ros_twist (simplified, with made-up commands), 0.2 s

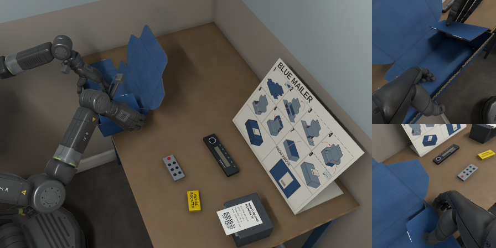R 602 -128 947, 41 60 -69, 40 -80 -45, 71, tips 12 -2 123, 21 84 126, 4 84 125, -13 84 122, -28 86 109. L 536 89 888, -25 -5 -97, -85 48 20, 70, tips 15 -6 124, 21 -87 125, 4 -96 124, -13 -101 121, -28 -89 109. Base. Camera 243 -923 1941, 38 50 -78, 80 -60 0

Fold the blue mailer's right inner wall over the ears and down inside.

right_twist: {linear: {x: 0.010, y: 0.001, z: -0.007}, angular: {x: 0.06, y: -0.11, z: 0.16}}
right_gripper: {position: 0.074}
right_thumb: {thumb_x: 0.006, thumb_y: 0.001, thumb_z: 0.003}
right_index: {index_x: 0.000, index_y: 0.011, index_z: 0.000}
right_middle: {middle_x: 0.000, middle_y: 0.014, middle_z: 0.000}
right_ring: {ring_x: 0.000, ring_y: 0.011, ring_z: 0.000}
right_little: {little_x: 0.005, little_y: 0.018, little_z: 0.000}
left_twist: {linear: {x: 0.000, y: 0.000, z: 0.000}, angular: {x: 0.00, y: 0.00, z: 0.00}}
left_gripper: {position: 0.054}
left_thumb: {thumb_x: 0.004, thumb_y: -0.056, thumb_z: 0.000}
left_index: {index_x: 0.000, index_y: 0.035, index_z: 0.000}
left_middle: {middle_x: 0.003, middle_y: 0.081, middle_z: 0.003}
left_ring: {ring_x: 0.007, ring_y: 0.103, ring_z: 0.008}
left_little: {little_x: -0.001, little_y: 0.022, little_z: 0.003}
cmd_vel: {linear: {x: 0.000, y: 0.000}, angular: {z: 0.00}}
